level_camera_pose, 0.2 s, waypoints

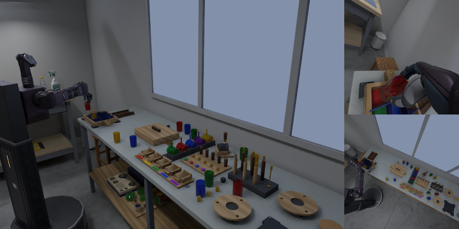R -771 573 2150, 0 100 0, 15 0 99, 40, tips 13 11 104, 20 64 105, 6 63 105, -9 36 47, -18 35 43. Base. Camera 732, -1 31 95, 100 2 0
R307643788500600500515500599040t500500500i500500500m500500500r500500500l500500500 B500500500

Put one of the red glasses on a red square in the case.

R308646788499600501515500599025t501516498i499491498m500493498
